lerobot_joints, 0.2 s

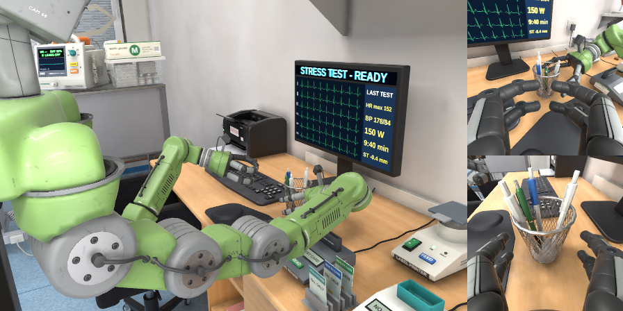R joints -14 59 2 39 87 -94 46, 701 170 61, 8 88 -47, 100 -9 0, 114, tips 18 -65 147, 18 65 147, -18 64 147, -18 -65 147. L joints 31 -18 69 79 86 -97 78, 598 264 145, 82 -47 -32, -49 -87 2, 14, tips 18 15 130, 18 -15 131, -18 -14 130, -18 14 131. Torso joints 501. Camera 87 -686 544, 40 87 -30, 90 -43 -5
{"right_j1.pos": -13.7, "right_j2.pos": 59.3, "right_j3.pos": 2.0, "right_j4.pos": 38.9, "right_j5.pos": 86.8, "right_j6.pos": -93.9, "right_j7.pos": 45.9, "right_grip.pos": 90, "right_thumb_x.pos": 18.4, "right_thumb_y.pos": -65.3, "right_thumb_z.pos": 147.1, "right_index_x.pos": 18.4, "right_index_y.pos": 64.7, "right_index_z.pos": 146.8, "right_middle_x.pos": -18.4, "right_middle_y.pos": 64.4, "right_middle_z.pos": 147.2, "right_ring_x.pos": -18.4, "right_ring_y.pos": -64.7, "right_ring_z.pos": 147.0, "left_j1.pos": 30.8, "left_j2.pos": -17.8, "left_j3.pos": 68.6, "left_j4.pos": 79.2, "left_j5.pos": 86.1, "left_j6.pos": -97.3, "left_j7.pos": 78.1, "left_grip.pos": 11, "left_thumb_x.pos": 18.0, "left_thumb_y.pos": 15.3, "left_thumb_z.pos": 130.2, "left_index_x.pos": 18.4, "left_index_y.pos": -14.8, "left_index_z.pos": 130.9, "left_middle_x.pos": -18.4, "left_middle_y.pos": -14.3, "left_middle_z.pos": 130.4, "left_ring_x.pos": -18.4, "left_ring_y.pos": 14.3, "left_ring_z.pos": 130.5, "t1.pos": 500.8}

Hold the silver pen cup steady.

{"right_j1.pos": -11.3, "right_j2.pos": 56.1, "right_j3.pos": 6.1, "right_j4.pos": 43.0, "right_j5.pos": 89.7, "right_j6.pos": -100.2, "right_j7.pos": 51.6, "right_grip.pos": 91, "right_thumb_x.pos": 18.4, "right_thumb_y.pos": -65.6, "right_thumb_z.pos": 147.1, "right_index_x.pos": 18.4, "right_index_y.pos": 65.4, "right_index_z.pos": 146.7, "right_middle_x.pos": -18.4, "right_middle_y.pos": 65.0, "right_middle_z.pos": 147.1, "right_ring_x.pos": -18.4, "right_ring_y.pos": -65.4, "right_ring_z.pos": 146.9, "left_j1.pos": 33.3, "left_j2.pos": -18.8, "left_j3.pos": 71.1, "left_j4.pos": 79.8, "left_j5.pos": 89.5, "left_j6.pos": -101.2, "left_j7.pos": 80.5, "left_grip.pos": 11, "left_thumb_x.pos": 18.0, "left_thumb_y.pos": 15.3, "left_thumb_z.pos": 130.2, "left_index_x.pos": 18.4, "left_index_y.pos": -14.9, "left_index_z.pos": 130.8, "left_middle_x.pos": -18.4, "left_middle_y.pos": -14.2, "left_middle_z.pos": 130.4, "left_ring_x.pos": -18.4, "left_ring_y.pos": 14.0, "left_ring_z.pos": 130.5, "t1.pos": 500.6}
